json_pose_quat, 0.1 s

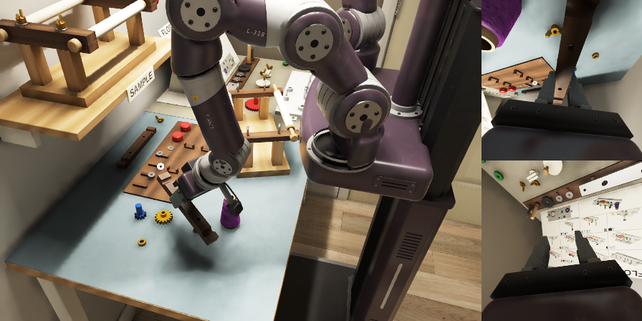R 394 -474 238, 45 -40 -80, 33 91 -27, 50. L 383 232 90, 56 -17 -81, 49 86 16, 27. Base. Camera 101 801 700, 19 -76 -63, -97 -26 1
{"right": {"position": [0.394, -0.474, 0.238], "rotation": [0.264, 0.125, 0.939, -0.179], "gripper": 0.050}, "left": {"position": [0.383, 0.232, 0.090], "rotation": [0.308, 0.268, 0.913, -0.003], "gripper": 0.027}, "base": [0.000, 0.000, 0.000]}

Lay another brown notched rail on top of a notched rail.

{"right": {"position": [0.415, -0.480, 0.259], "rotation": [0.373, 0.179, 0.892, -0.183]}, "left": {"position": [0.402, 0.185, 0.114], "rotation": [0.377, 0.375, 0.846, -0.023], "gripper": 0.000}}
